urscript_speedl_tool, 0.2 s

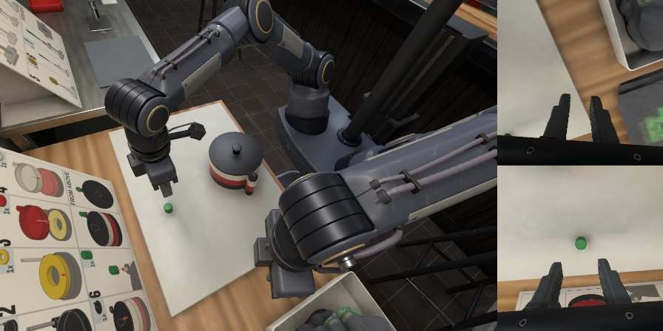R -128 485 274, 1 100 0, 50 0 -87, 40. L 100 430 92, 0 100 0, 5 0 -100, 22. Base. Camera 631, 11 81 57, 99 -13 0

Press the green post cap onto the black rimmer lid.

speedl(in_tool([-0.011, 0.004, 0.138, 0.00, 0.00, 0.00]), a=5) # right
rq_move(161) # right
speedl(in_tool([0.000, 0.000, 0.000, 0.00, 0.00, 0.00]), a=5) # left
rq_move(204) # left
set_base([0.000, 0.000, 0.00])
